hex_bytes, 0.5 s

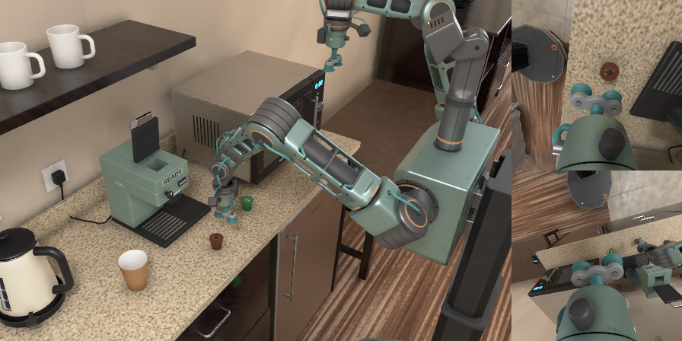R 210 520 1249, 0 100 0, -56 0 -83, 40. L -83 956 1141, 0 100 0, -83 0 55, 40. Camera 1073, 0 57 82, 100 -1 0

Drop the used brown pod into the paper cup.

80080080080080080000087E81AA2A800800800000
